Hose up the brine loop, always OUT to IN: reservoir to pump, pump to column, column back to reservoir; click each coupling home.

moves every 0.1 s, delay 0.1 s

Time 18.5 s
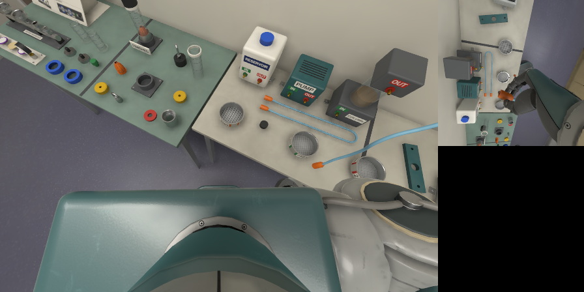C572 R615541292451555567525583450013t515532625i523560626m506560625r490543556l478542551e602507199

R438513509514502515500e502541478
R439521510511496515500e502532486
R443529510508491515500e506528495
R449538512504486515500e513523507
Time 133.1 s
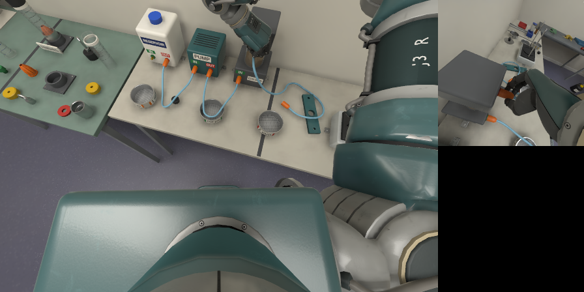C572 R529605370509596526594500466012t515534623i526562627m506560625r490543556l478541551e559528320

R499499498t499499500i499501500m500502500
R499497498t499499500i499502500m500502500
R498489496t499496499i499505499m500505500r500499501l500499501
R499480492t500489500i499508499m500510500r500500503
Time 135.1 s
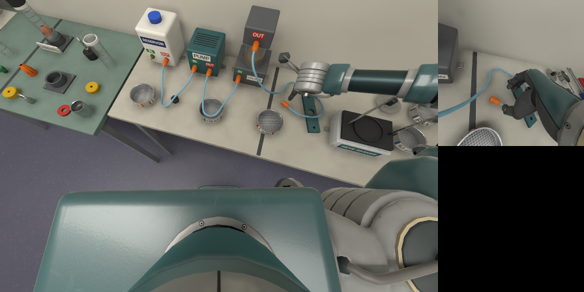C572 R574638349495600505573500568038t514520624i524573625m506573626r490540566l479539559e613547282

R499513499
R499503499501500500500
hold
hold
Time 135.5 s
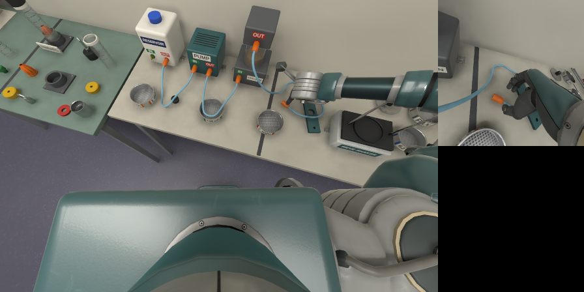C572 R574643348495600505572500569038t514520624i524573625m506573626r490540566l479539559e612550284

R498507500499500499500
R498516500
R498521500499499499500
R498522499499499499500
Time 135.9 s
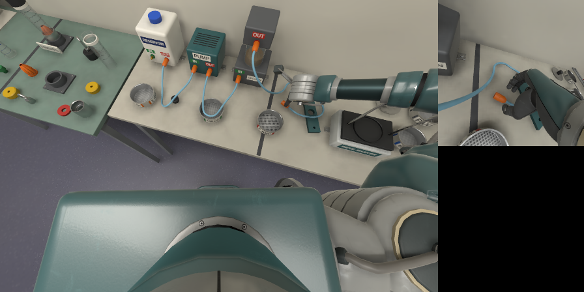C572 R574648349496600504572500569038t514520624i524573625m506573626r490540566l479539559e611551286

R499519499
R499514499
R499507499
hold
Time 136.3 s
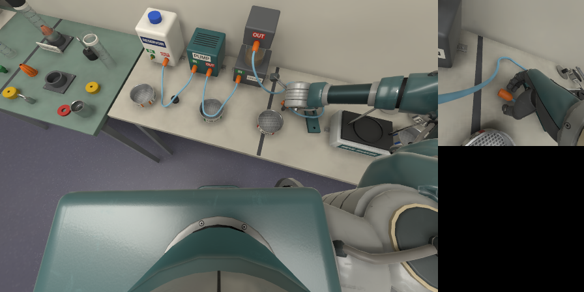C572 R574655348496600503572500570038t514520624i524573625m506573626r490540566l479539559e609555289

hold
R499500499500501500500t501503500i500497500m500497500
Rt501505500i500495500m500494500
R499500499i500495500
Rt500504500i500495500m500494500
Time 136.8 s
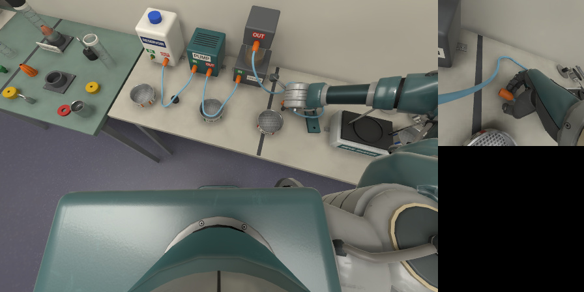C572 R574656348496600503572500569031t515523624i524569625m506569626r490540566l479539559e608555289

Rt500504500i500495500m500494500
Rt500504500i500495500m500494500
Rt500504500i500494500m500494500
Rt500504500i500494500m500494500
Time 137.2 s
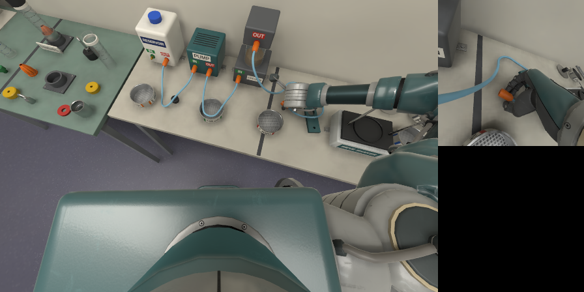C572 R574656348496600503572500569020t515528624i524563626m506562626r490540566l479539559e608555289

Rt500505500i500494500m500494500
Rt500504499i499497499m500498499
Rt501513496i499494497m500495496r500500498l500500498
R499500499t502521493i498491496m499491495r500500497
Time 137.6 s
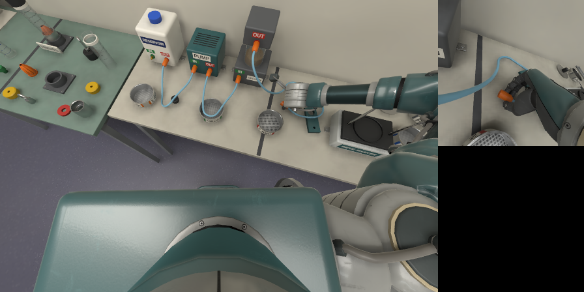C572 R574656349496600504572500569016t515528625i524560626m506558626r490540566l479539559e608555289

Rt502524492i498489496m499490495r500500497l501500497
Rm499489495r500500497
R499498499r500500497l501500498
R499490499r500500497l500500498
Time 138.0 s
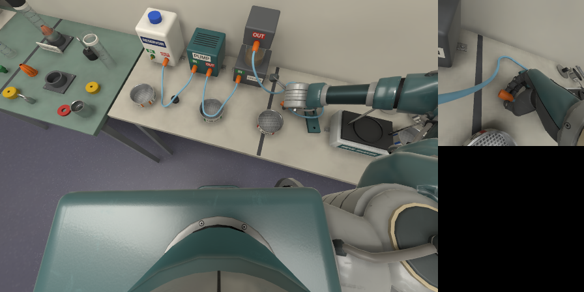C572 R573656348496600503572500569013t515530624i524559625m506558625r490540562l479539556e608555289

R499479499r500500497l500500498
R499466499500501500500
R498455499499502502500t503523492i498489496r500501497l500501498
R497446499498503504500
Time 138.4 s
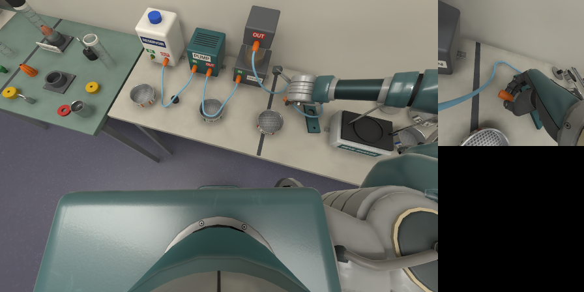C572 R573647348496600503573500569013t515530624i524559625m506558625r490540559l479539554e611552286

R496442500498504506500
R495440500498506509500r499501499l500501499e509480481
R495440499497507510500
R494440499498506510500
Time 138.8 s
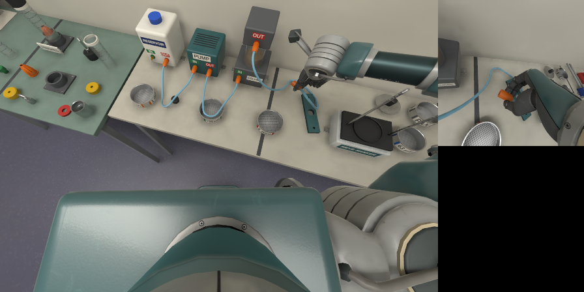C572 R571620349485599501577511562013t515530624i524559625m506558625r490541557l478541552e615544278

R493441500499506509500r500502499l500501499
R490440500501506509500
R487441499503505509500
R485442499505504507500e500486495
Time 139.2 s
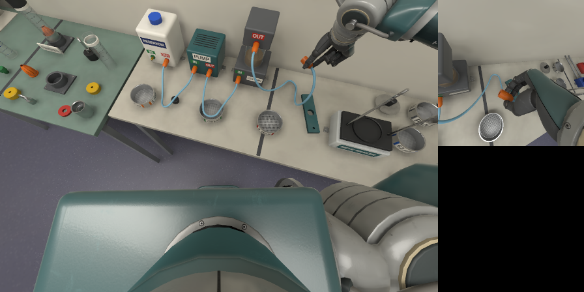C572 R568594349472596503580522555013t515530624i524559625m506558625r490543556l478542551e618539272

R482443500507504506500e499483497
R478443500510503505500
R476445500513503505500
R473446500515502504500
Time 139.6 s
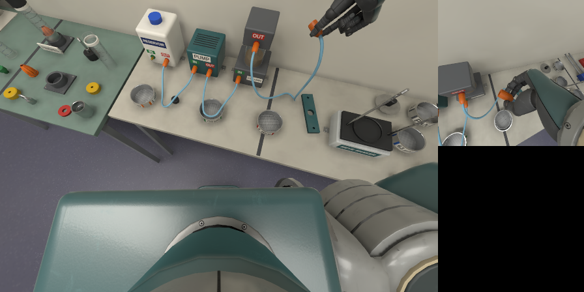C572 R560569350464592517581522554013t515530624i524559625m506558625r490543556l478542551e617532271

R471448500516502503500
R469449501517501502500
R468449501518501502500e490480508
R468449501518501503500e489478508
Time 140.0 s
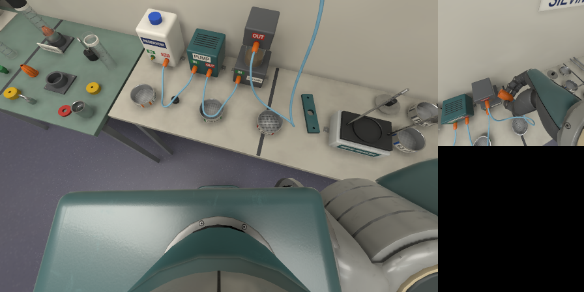C572 R547547351460583539582512556013t515530624i524559625m506558625r490543556l478542551e614525275

R469450500518501503500e488479508
R472456500517501502500e488481508
R475462500515501502500
R481471500511501502500i497488496m500490496
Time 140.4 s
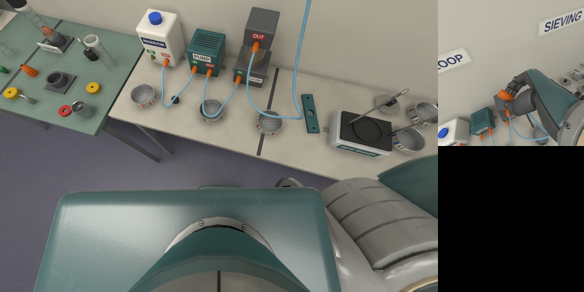C572 R535526353458568560583501556013t515530624i524559625m506558625r490543556l478542551e608515279

R487480500507500502500
R493489500504500501500
hold
hold
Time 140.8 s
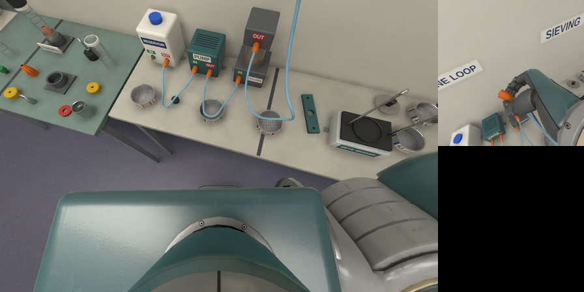C572 R530519354457562566583497556013t515530624i523559626m507558625r490543556l478542551e605511281

hold
hold
R498500498
hold
